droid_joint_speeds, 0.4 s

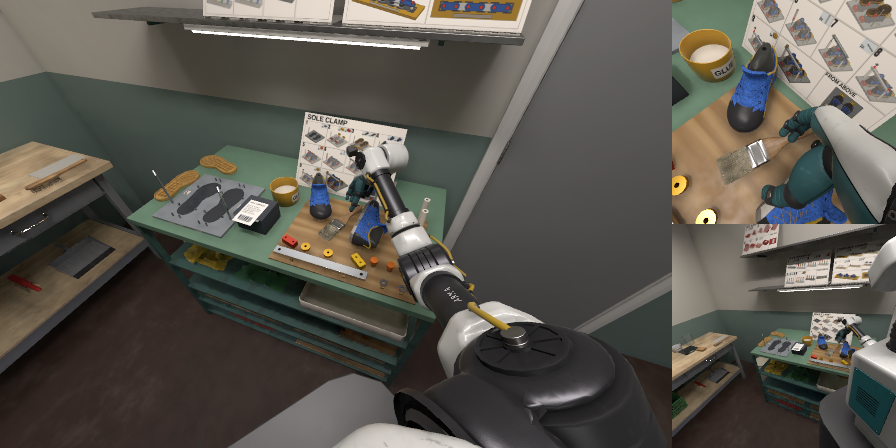R joints 39 29 72 35 -85 32, 587 -406 132, -3 48 -88, 85 -45 -28, 66, tips 15 6 124, 23 87 125, 6 88 125, -10 40 66, -22 39 60. Torso joints 415. Base. Head -30 45. Camera 66 -46 670, 61 -35 -71, -50 -87 0

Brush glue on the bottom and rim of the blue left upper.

[0.05, -0.17, -0.11, -0.01, 0.24, -1.40, 0.31, 0.000, 0.000, 0.000, 0.000, 0.000, 0.000, 0.000, 0.000, 0.000, 0.000, 0.000, 0.000, 0.000, 0.000, 0.000, 0.000, 0.000, 0.000, 0.000, 0.00, 0.00]
